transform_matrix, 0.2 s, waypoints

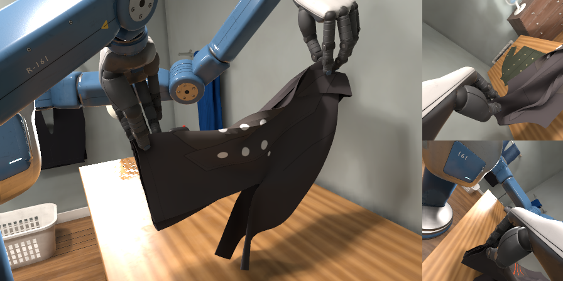R 599 -16 407, 11 16 -98, -69 73 4, 3, tips 17 47 175, 28 69 178, 5 72 179, -17 70 173, -39 121 157. L 941 312 513, 18 12 -98, -68 73 -3, 1, tips 27 -53 177, 36 -78 180, 6 -73 178, -16 -65 171, -39 -72 155. Camera 932 -525 572, -32 90 -29, 94 32 -5
right matrix: -0.718 -0.687 0.114 0.599 -0.669 0.726 0.162 -0.016 -0.194 0.040 -0.980 0.407; gripper: 0.003; thumb: 0.017 0.047 0.175; index: 0.028 0.069 0.178; middle: 0.005 0.072 0.179; ring: -0.017 0.070 0.173; little: -0.039 0.121 0.157
left matrix: -0.712 -0.680 0.176 0.941 -0.670 0.733 0.118 0.312 -0.209 -0.034 -0.977 0.513; gripper: 0.001; thumb: 0.027 -0.053 0.177; index: 0.036 -0.078 0.180; middle: 0.006 -0.073 0.178; ring: -0.016 -0.065 0.171; little: -0.039 -0.072 0.155

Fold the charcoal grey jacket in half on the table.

right matrix: -0.719 -0.686 0.115 0.599 -0.668 0.727 0.162 -0.016 -0.195 0.039 -0.980 0.408; gripper: 0.000; thumb: 0.025 0.080 0.163; index: 0.028 0.050 0.169; middle: 0.007 0.059 0.172; little: -0.039 0.127 0.155
left matrix: -0.714 -0.678 0.175 0.940 -0.669 0.734 0.117 0.312 -0.208 -0.033 -0.978 0.514; gripper: 0.000; thumb: 0.026 -0.092 0.159; index: 0.028 -0.049 0.168; middle: 0.007 -0.061 0.172
